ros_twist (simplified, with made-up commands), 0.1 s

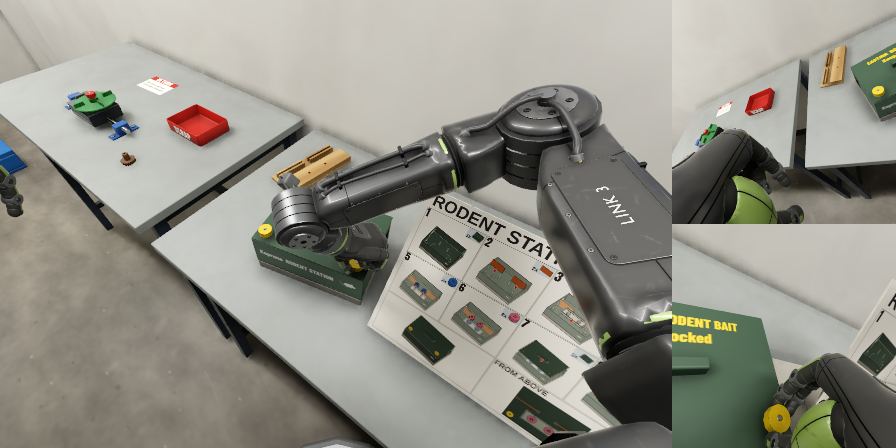R 425 -121 118, 1 -1 -100, 25 -97 1, 20, tips 13 28 124, 23 64 126, 6 63 125, -10 42 57, -22 42 51. L 434 331 333, 0 1 -100, -94 34 0, 11, tips 15 -29 124, 15 -65 126, 6 -44 74, -10 -40 66, -21 -39 59. Base. Camera 98 -13 626, 64 -13 -76, -20 -98 0

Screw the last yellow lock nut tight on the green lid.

right_twist: {linear: {x: 0.000, y: 0.000, z: 0.000}, angular: {x: 0.00, y: 0.00, z: 0.00}}
right_gripper: {position: 0.005}
right_thumb: {thumb_x: -0.020, thumb_y: -0.025, thumb_z: 0.011}
right_index: {index_x: 0.004, index_y: 0.022, index_z: 0.010}
right_middle: {middle_x: 0.000, middle_y: 0.000, middle_z: 0.000}
right_ring: {ring_x: 0.000, ring_y: 0.000, ring_z: 0.000}
right_little: {little_x: 0.000, little_y: 0.000, little_z: 0.000}
left_twist: {linear: {x: 0.000, y: 0.000, z: 0.000}, angular: {x: 0.00, y: 0.00, z: 0.00}}
left_gripper: {position: 0.010}
left_thumb: {thumb_x: 0.000, thumb_y: 0.000, thumb_z: 0.000}
left_index: {index_x: 0.000, index_y: 0.000, index_z: 0.000}
left_middle: {middle_x: 0.000, middle_y: 0.000, middle_z: 0.000}
left_ring: {ring_x: 0.000, ring_y: 0.000, ring_z: 0.000}
left_little: {little_x: 0.000, little_y: 0.000, little_z: 0.000}
cmd_vel: {linear: {x: 0.000, y: 0.000}, angular: {z: 0.00}}
